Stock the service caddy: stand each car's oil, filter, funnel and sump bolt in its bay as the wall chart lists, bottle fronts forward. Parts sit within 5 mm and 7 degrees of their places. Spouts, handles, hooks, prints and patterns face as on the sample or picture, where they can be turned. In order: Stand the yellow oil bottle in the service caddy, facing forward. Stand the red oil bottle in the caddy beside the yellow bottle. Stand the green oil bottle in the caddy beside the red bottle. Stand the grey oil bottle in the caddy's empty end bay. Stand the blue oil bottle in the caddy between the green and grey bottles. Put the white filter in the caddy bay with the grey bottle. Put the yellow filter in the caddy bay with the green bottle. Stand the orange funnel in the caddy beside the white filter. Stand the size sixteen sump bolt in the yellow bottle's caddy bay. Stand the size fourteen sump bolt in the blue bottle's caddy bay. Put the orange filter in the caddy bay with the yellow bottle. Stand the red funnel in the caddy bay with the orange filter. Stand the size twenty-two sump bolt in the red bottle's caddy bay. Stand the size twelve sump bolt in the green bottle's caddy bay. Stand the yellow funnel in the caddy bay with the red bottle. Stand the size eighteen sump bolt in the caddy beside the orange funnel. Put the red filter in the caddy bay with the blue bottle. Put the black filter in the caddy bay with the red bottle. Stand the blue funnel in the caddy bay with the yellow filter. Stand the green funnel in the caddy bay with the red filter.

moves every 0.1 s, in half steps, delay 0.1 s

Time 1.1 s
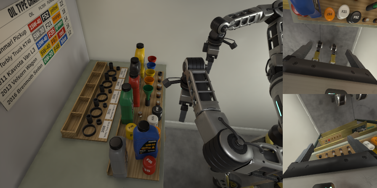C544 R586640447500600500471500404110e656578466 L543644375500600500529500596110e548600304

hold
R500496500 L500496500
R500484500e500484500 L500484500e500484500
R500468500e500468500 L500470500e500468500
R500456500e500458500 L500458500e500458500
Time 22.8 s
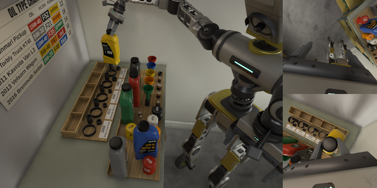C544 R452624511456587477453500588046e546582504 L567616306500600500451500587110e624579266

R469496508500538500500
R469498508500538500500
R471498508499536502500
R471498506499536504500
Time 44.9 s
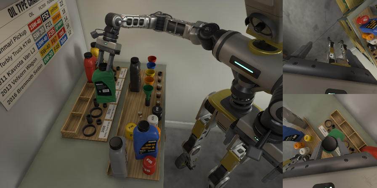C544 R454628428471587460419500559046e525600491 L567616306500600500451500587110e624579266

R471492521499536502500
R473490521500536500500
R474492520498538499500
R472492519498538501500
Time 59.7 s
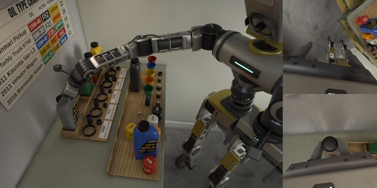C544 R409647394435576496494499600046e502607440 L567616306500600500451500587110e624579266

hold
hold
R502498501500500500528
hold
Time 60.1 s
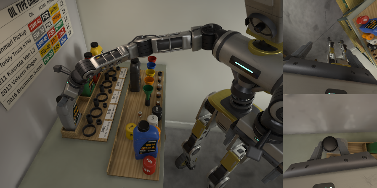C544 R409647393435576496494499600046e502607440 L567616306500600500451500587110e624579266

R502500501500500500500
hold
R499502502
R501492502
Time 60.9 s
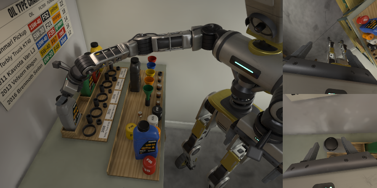C544 R410641393435576496494500600074e501605441 L567616306500600500451500587110e624579266

R550452479497516495500
R575466471500522494500
R591478464500528492500
R598488462498532493500
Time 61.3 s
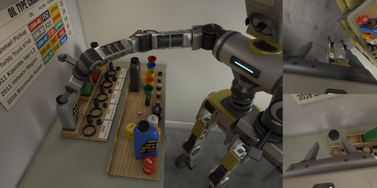C544 R425631387439579506511501599074e501601441 L567616306500600500451500587110e624579266

R603494459500532494500
R605498459502530494500
R603498459499530496500e498486462
R603502459501532496500e499466460
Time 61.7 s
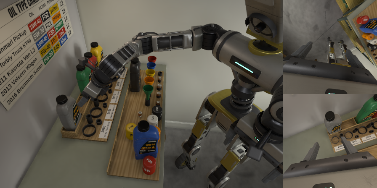C544 R445629379443581518531501595074e501602436 L567616306500600500451500587110e624579266

R603502459502532499500e500460448
R605504459502532499500e503460445
R605504459502532499500e509458438 Le500500500
R603506459502532501500e515448434
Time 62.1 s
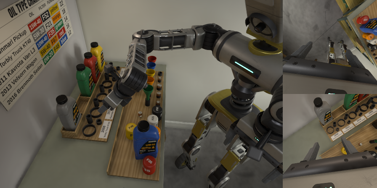C544 R468630370450580531553500585074e501594426 L567616306500600500451500587110e624579266

R603510459503532503500e523442427
R600516464503532503500e528454423
R591522466503530503500e533466428
R570524472503524503500e530482440
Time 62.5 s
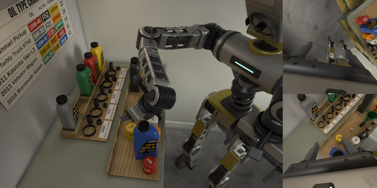C544 R490632362456578545571500570074e506583410 L567616306500600500451500587110e624579266

R549522481503516503500e523492457
R523514492502508501500e512496479
R507506498
R500502500498500499500
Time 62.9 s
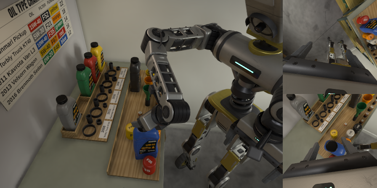C544 R499636358460576551578500563074e511580400 L567616306500600500451500587110e624579266

hold
hold
R501506498
R501514498e504496493
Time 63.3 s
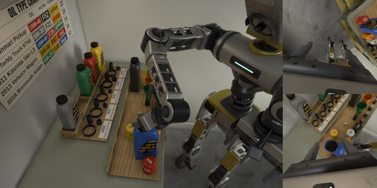C544 R499637358460577550578500563074e511581400 L567616306500600500451500587110e624579266

R501526498e507492490
R501534498e508494488
R500538500e508496488
R500534500e508496488
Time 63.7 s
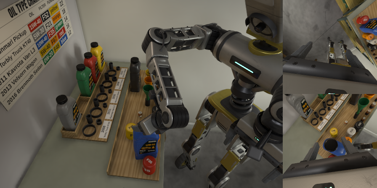C544 R499643358460577550578500563074e512580399 L567616306500600500451500587110e624579266

R500524500e507494491
R500516500e504498493
Re502496499
hold
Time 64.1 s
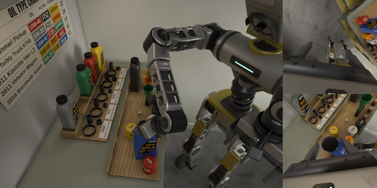C544 R499648358460577550578500563074e513579397 L567616306500600500451500587110e624579266

hold
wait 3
R498502499
hold
hold
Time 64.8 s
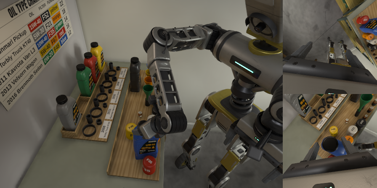C544 R499648358460577550578500563074e513578397 L567616306500600500451500587110e624579266

hold
R500500500500502500460
R500500500500502500460
R500500500500500500460
R500504500501498498490
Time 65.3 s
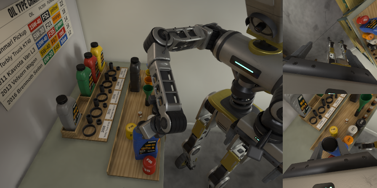C544 R499647357460577550578501562046e514578396 L567616306500600500451500587110e624579266

R499498502501500498490
R500490500501500498490
R499466502e506472502
R496436505e510446507
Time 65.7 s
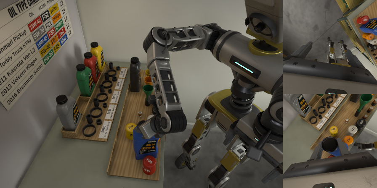C544 R499647358460577550578499563046e513578397 L567616306500600500451500587110e624579266

R494414513e511434520
R490400520e515424529
R480398534499498502500e508428544
R472408548499494502500e499440560
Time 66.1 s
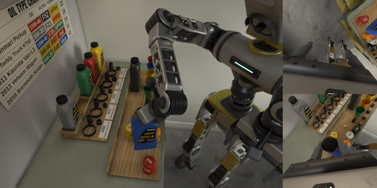C544 R497628361460577550578500563046e516565401 L567616306500600500451500587110e624579266

R462424562502486501500e495450576
R454438568502476501500
R446452572500470500500
R441464577500466500500
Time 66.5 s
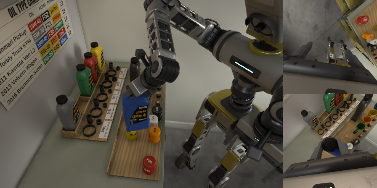C544 R488613375453577544568500573046e515553418 L567616306500600500451500587110e624579266

R438474578500464500500
R437484576500464500500
R433492574501464498500
R432498572501464498500
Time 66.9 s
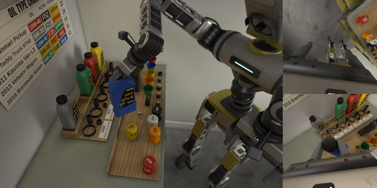C544 R471609395442577527542500591046e513554450 L567616306500600500451500587110e625579266

R428506569500464500500
R427512565500464500500e509560594
R425518560502464501500e509568584
R421522557502462501500e514556566
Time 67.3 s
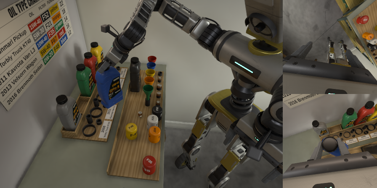C544 R456612408437577512519501598046e514563467 L567616306500600500451500587110e624579266

R421526550500462500500
R419530543500464500500
R417534535500464500500
R418536526500464500500
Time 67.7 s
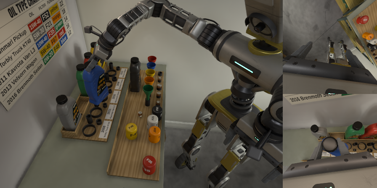C544 R438620419436577494491500600046e517575479 L567616306500600500451500587110e624579266

R422536519500466500500
R426534510502468501500
R437528501501472502500
R452522495499478502500
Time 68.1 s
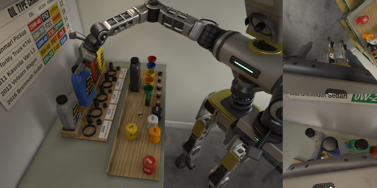C544 R420630424440577478466500594046e514580477 L567616306500600500451500587110e624579266

R465512492500486500500
R479504492500490500500
R490498493
hold
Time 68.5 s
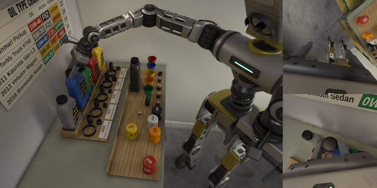C544 R413634424443577472456500590046e510583471 L567616306500600500451500587110e624579266

hold
R503494497
hold
hold
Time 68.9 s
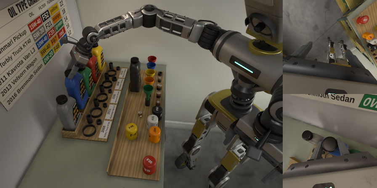C544 R413634423443577472456501590046e509583470 L567616306500600500451500587110e624579266

hold
R504492499
hold
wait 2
R502502501
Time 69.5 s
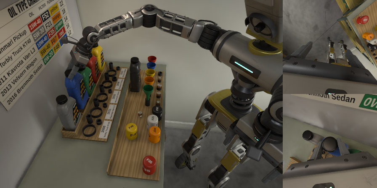C544 R413634423443577472456501590046e509583470 L567616306500600500451500587110e624579266

R500512500501502502500
R500524500
R501530498500502500500
R502532501
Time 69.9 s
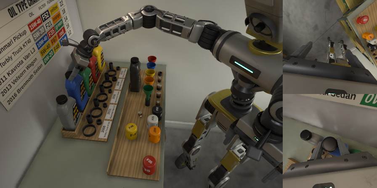C544 R413638423442576472457500590046e509584470 L567616306500600500451500587110e624579266

R502530501
R502524501
R504516499
R504504501
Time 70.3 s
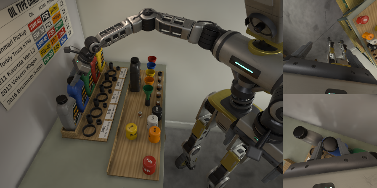C544 R413646423442577473457500591046e508588469 L567616306500600500451500587110e624579266

hold
R502494501
hold
R500498500500500500526
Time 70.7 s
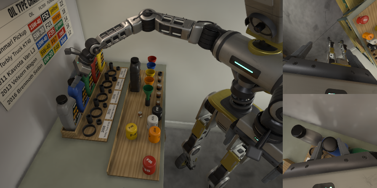C544 R413647423442577473457500591046e508588469 L567616306500600500451500587110e624579266

R500498500
hold
hold
R501502502
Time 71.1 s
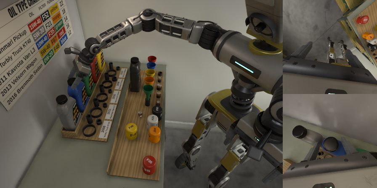C544 R413646423442577472457500590072e508588469 L567616306500600500451500587110e624579266

R502492501
R500480500
R500464500
R504454499
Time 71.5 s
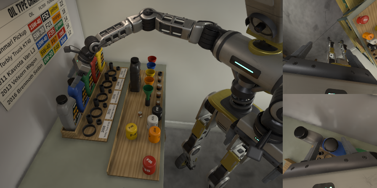C544 R413642423442577473458500591072e509586469 L567616306500600500451500587110e624579266

R525456493502496499500
R548470487503490497500
R573492479505486497500e526486541
R591514472505484495500e529494544
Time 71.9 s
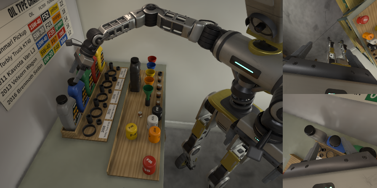C544 R420635421444578471453499588072e511584474 L567616306500600500451500587110e624579266

R601528468506482493500e530502542
R604536470506480493500
R604540470504480493500
R602540469504480493500
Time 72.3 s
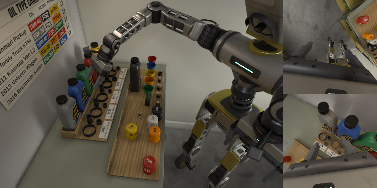C544 R443642414451581468441497581072e517584483 L567616306500600500451500587110e624579266

R602540469504478495500
R602540469504478495500
R602542469504480495500
R600542470504480495500
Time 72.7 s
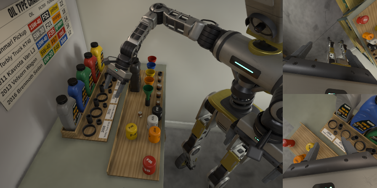C544 R466650407460584463429497570072e522587488 L567616306500600500451500587110e624579266

R600544470502480494500
R600546470502480494500
R600546470501478496500e495518496
R598548470501478496500e488518490
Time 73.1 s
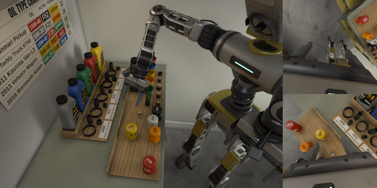C544 R488660401469586459419498559072e523590489 L567616306500600500451500587110e624579266

R593552473501480496500
R588554475501480496500
R571550479499482498500e483528480 Le498500499
R550542485499486498500
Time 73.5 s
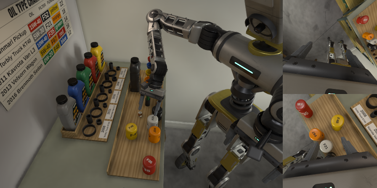C544 R509673394478587455410500544072e518596484 L567616306500600500451500587110e624580266

R527524493
hold
R500500500
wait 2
R498506501
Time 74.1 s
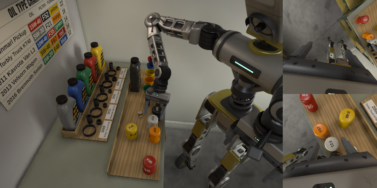C544 R513676393480587454409500541072e517598483 L567616306500600500451500587110e624580266

R498514501
R498524501
R498532501
R500536500e498524493
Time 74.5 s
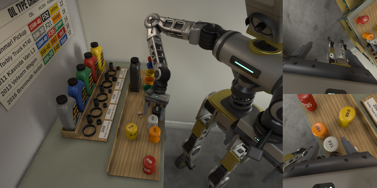C544 R512679393480587454409500541072e517599482 L567616306500600500451500587110e624580266

R500536500
R500536500
R500532500
R500522500
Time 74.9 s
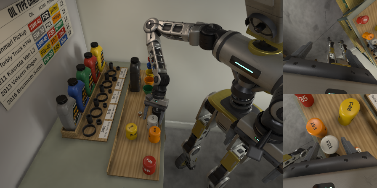C544 R512687393480587454409500541072e516604480 L567616306500600500451500587110e624580266

R500514500
hold
hold
hold
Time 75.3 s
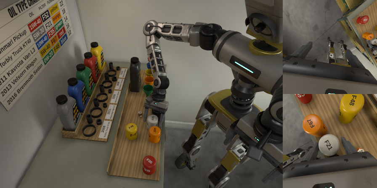C544 R512691393480587454409500541072e515606479 L567616306500600500451500587110e624580266

hold
hold
R498500501
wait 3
R500502500500500500460
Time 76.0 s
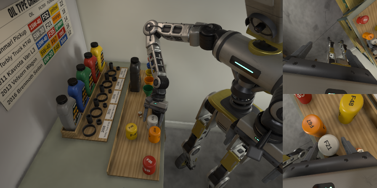C544 R512691393480587454409500541072e515606479 L567616306500600500451500587110e624580266

R500502500500500500460
R500500500500500500460
R500500500500500500490
R500494500500500500490
R498486501500500500490
